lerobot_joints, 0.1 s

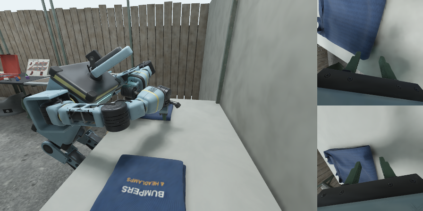R joints 132 15 -91 83 -73 65 65, 557 69 63, 0 49 -87, 1 -87 -49, 50. L joints 148 6 -102 113 114 -102 102, 363 66 64, -1 49 -87, 0 -87 -49, 50. Torso joints 265. Base. Camera 657 -750 481, -16 91 -39, 99 17 0
{"right_j1.pos": 131.5, "right_j2.pos": 14.6, "right_j3.pos": -90.7, "right_j4.pos": 82.8, "right_j5.pos": -72.8, "right_j6.pos": 64.5, "right_j7.pos": 65.1, "right_grip.pos": 45, "left_j1.pos": 148.4, "left_j2.pos": 6.5, "left_j3.pos": -101.8, "left_j4.pos": 113.2, "left_j5.pos": 114.5, "left_j6.pos": -102.4, "left_j7.pos": 101.7, "left_grip.pos": 46, "t1.pos": 264.5, "forward.pos": 0.0, "left.pos": 0.0, "turn_left.pos": 0.0}

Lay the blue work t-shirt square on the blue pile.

{"right_j1.pos": 128.8, "right_j2.pos": 16.6, "right_j3.pos": -90.1, "right_j4.pos": 84.9, "right_j5.pos": -73.6, "right_j6.pos": 60.4, "right_j7.pos": 64.2, "right_grip.pos": 45, "left_j1.pos": 148.3, "left_j2.pos": 3.6, "left_j3.pos": -104.8, "left_j4.pos": 111.9, "left_j5.pos": 114.6, "left_j6.pos": -102.7, "left_j7.pos": 102.2, "left_grip.pos": 46, "t1.pos": 264.3, "forward.pos": -0.1, "left.pos": 0.2, "turn_left.pos": 0.0}
